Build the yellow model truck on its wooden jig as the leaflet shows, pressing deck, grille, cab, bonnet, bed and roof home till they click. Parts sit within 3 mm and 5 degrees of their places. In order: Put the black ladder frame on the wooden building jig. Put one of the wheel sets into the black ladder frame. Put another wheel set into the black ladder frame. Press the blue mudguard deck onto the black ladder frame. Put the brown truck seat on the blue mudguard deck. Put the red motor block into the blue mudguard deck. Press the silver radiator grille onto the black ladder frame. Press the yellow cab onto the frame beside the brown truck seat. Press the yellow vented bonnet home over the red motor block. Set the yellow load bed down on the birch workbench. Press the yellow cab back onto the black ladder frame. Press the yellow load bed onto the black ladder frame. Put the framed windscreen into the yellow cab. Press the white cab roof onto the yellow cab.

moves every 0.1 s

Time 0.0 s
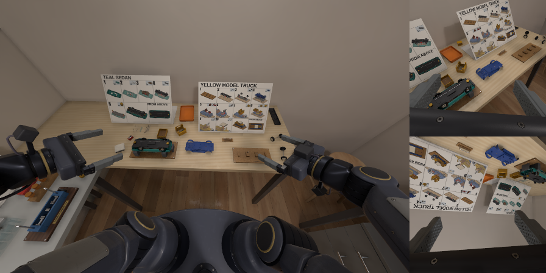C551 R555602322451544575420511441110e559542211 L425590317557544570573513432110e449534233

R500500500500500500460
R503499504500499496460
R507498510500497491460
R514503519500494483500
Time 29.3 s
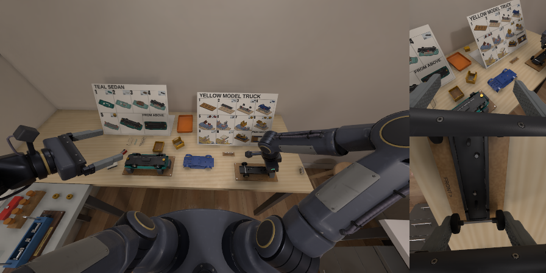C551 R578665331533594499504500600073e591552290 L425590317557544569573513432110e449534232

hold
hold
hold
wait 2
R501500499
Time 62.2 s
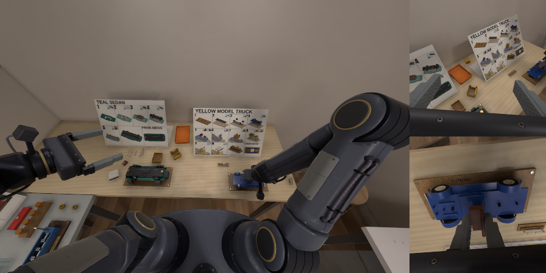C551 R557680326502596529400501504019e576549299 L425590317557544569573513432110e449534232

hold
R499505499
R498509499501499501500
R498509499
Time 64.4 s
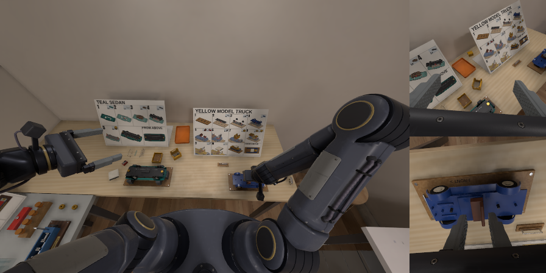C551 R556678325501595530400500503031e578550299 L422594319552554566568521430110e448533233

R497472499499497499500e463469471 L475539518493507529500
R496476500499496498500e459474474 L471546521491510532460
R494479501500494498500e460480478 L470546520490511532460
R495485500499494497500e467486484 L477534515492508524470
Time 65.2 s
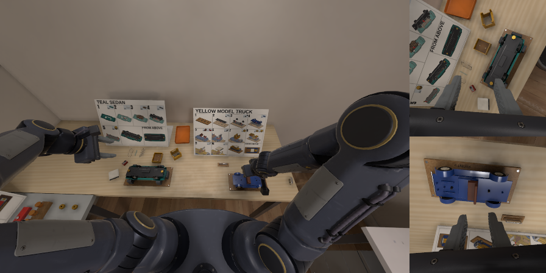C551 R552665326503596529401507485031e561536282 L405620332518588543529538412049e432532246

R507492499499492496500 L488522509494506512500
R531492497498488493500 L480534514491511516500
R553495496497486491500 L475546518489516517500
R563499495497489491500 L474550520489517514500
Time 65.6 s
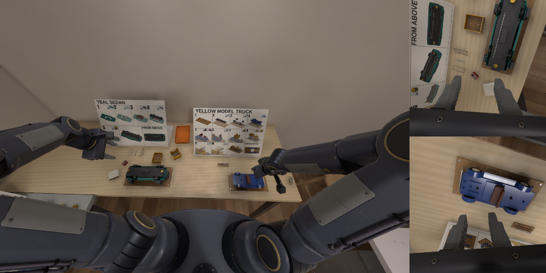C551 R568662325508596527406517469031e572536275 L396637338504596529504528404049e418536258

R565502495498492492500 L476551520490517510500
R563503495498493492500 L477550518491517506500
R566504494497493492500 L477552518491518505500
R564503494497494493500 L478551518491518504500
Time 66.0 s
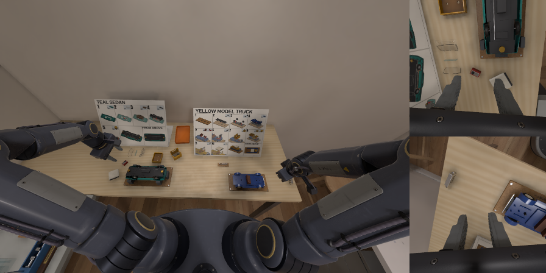C551 R596664323516596524412525459031e580539272 L386659347501599514476514404049e399549277

R564503495497494493500 L478550517491518503500
R564503495497493493500 L478550517491517502500e475546539
R558503495497494493500 L481546515492515502500e480545533
R546502495498496495500 L487537509495510501500
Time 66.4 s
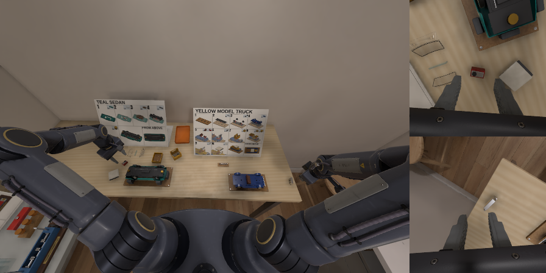C551 R621665321523595522419531450031e588542272 L377680354501600501454502411049e388568294

R528501496499497497500 L493522504497505501500
R514499497 L497509500499502501500
R504499499
hold
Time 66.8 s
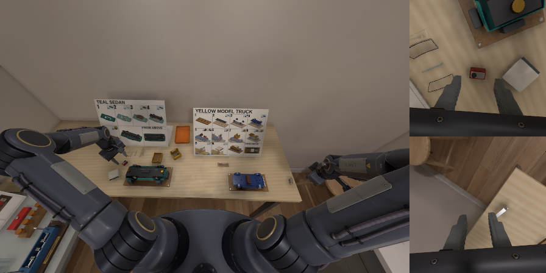C551 R627665320524595522420532449031e591544271 L376684355500600500451500413049e387573298

hold
hold
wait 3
L500510499500502500500
L499521499500504500500
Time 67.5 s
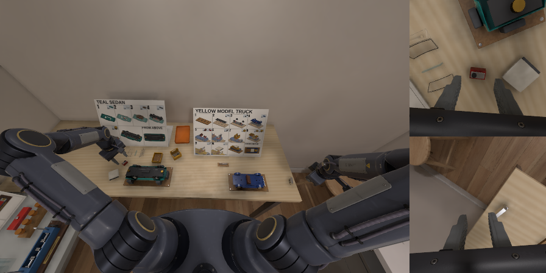C551 R627666320524595522420532449031e591544271 L376686355500600500450500413049e387574298

L499524499
L499519499500502500500
L500510500
hold
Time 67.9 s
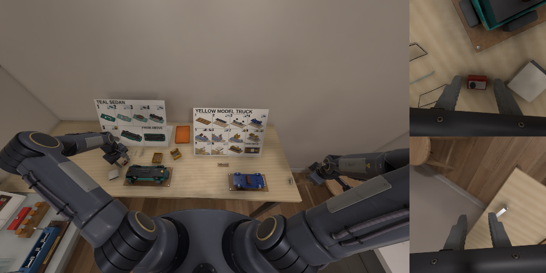C551 R627665320524595521420532449031e591544271 L376694355500600499447500415049e385579301

L501499499
hold
L500499499500500500460
L500499499500500500460
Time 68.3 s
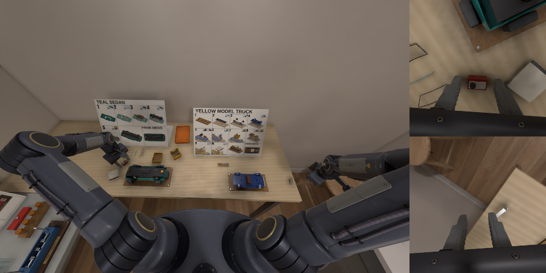C551 R627665320524595521420532449031e591544271 L376694355500600499447500415049e385579301

L500499499500500500460
hold
L500499499501500500460
hold
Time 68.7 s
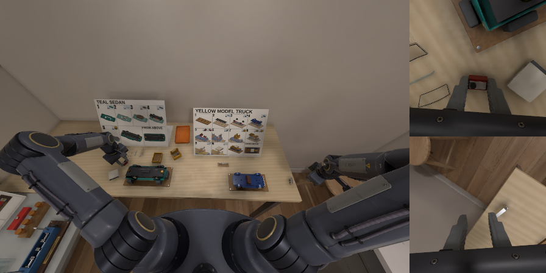C551 R627665320524595521420532449031e591544271 L376694355500600500447500415028e385579301

hold
hold
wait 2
L500488500500501500500
L500474500500503500500
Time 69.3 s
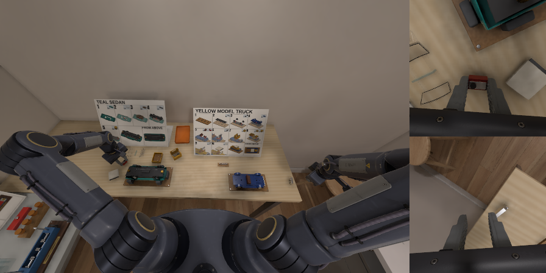C551 R627665320524595521420532449031e591544271 L376690355500600500446500416028e386578300

L501457499500506500500
L503446498500509500500e506472480
L512444497500515499500
L524451495501521499500
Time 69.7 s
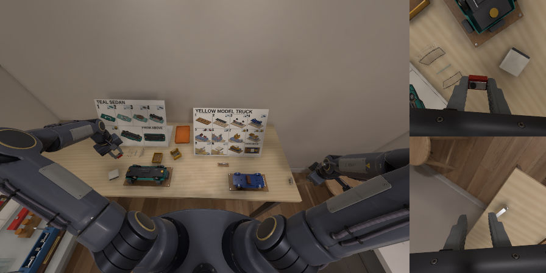C551 R627665320524595521420532449031e591544271 L379669355500600501432501427028e389566292

L539465495503528500500
L551481493503533500500
L556492492503534500500
L558496491504534500500
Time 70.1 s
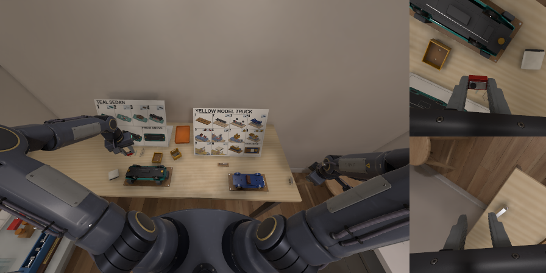C551 R627666320524595521420532449031e591544271 L401661352501600506405503468028e394556286

L558498491505534501500e507492496
L556498491505534501500
L558498491505534501500
L558498492505534502500
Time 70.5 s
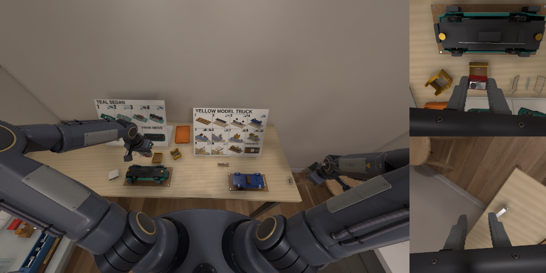C551 R627665320524595521420532449031e591544271 L426660348503599512402501518028e398553286

L558498491505534503500
L558498491505534504500
L558498491506534504500e511502519
L558498491506534504500e512505523
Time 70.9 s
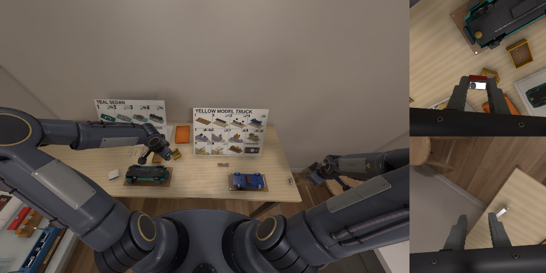C551 R626666320524595521420532449031e591544272 L451660345505598518424492564028e403552292

L557499491505533505500
L557499491504533505500
L557501491503533506500
L557503491502534507500
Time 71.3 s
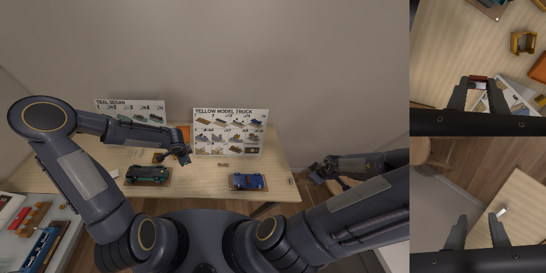C551 R626666320524595522420532449031e591544272 L476660341506598520466483592028e413555305

L556505490500534507500e533519538
L557506489499534507500e537522538
L556506489499533507500e542522534
L557507489498533506500
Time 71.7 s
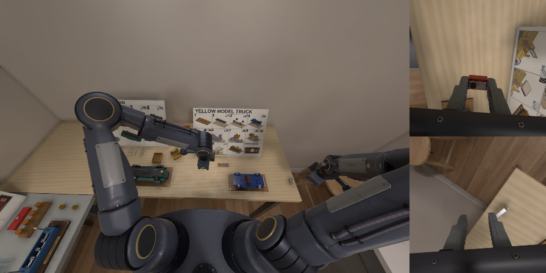C551 R626666320524595522420532449031e590544271 L501663337504599516517483597028e429564321

L556507489498533506500
L557507489498534505500
L555507489498534504500e548526516
L556507489497535504500e549529513
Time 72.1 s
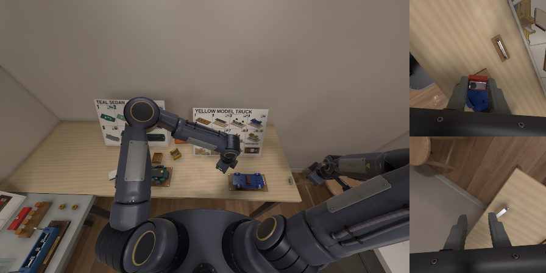C551 R626666320524595522420532449031e590544271 L526667332503599510564490576028e450574330

L557507490497534504500e552528507
L557507490497534503500e552528502
L557507489497535503500e551528497
L556507489497535502500e551530493
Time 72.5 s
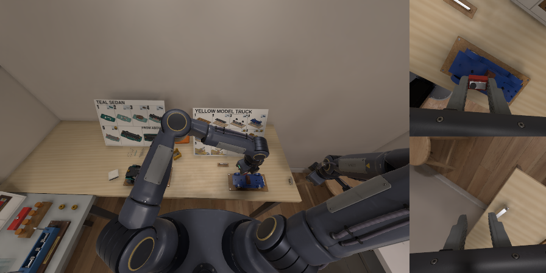C551 R626666320524595522420532449031e590544271 L551670328500600504594498535028e473586331

L554511489497533501500
L550516491498530501500
L532520494499520500500
L514520497500510499500
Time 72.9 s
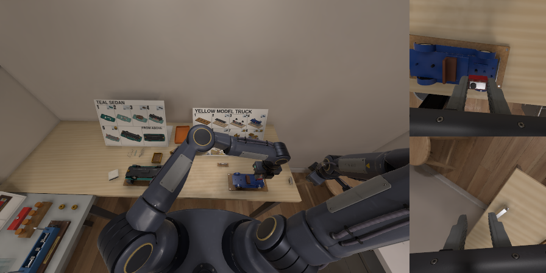C551 R626666320524595522420532449031e590544272 L568678325499600500600501498028e492598325

L503512500
hold
hold
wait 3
L498499499
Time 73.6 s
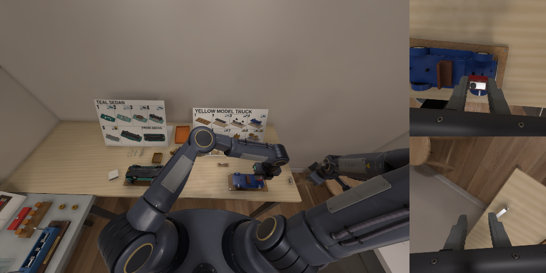C551 R626666320524595522420532449031e590544271 L569680325500600501600500497028e493600325

hold
hold
hold
L499504500
L499509500
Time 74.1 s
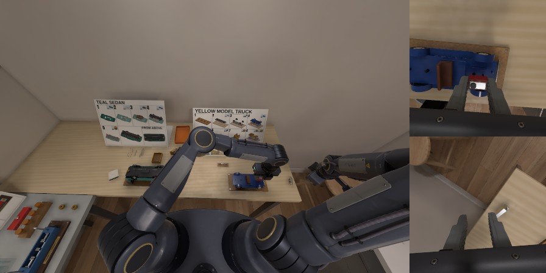C551 R626666320524595522420532449031e590544271 L569681325500600500600500497028e493600325

L499509500
L499507500
L499506500500500499500
L499506500
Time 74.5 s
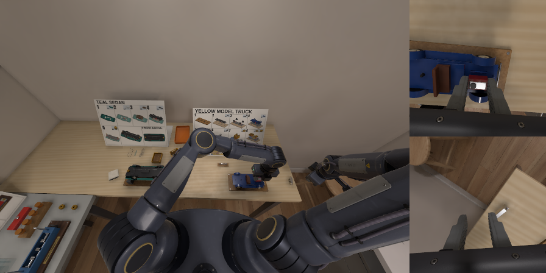C551 R626666320524595522420532449031e590544271 L569685325501600500600499497028e493602325

L499504499
L499503499
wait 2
L499500499500500500514
L499500499500500500513
hold
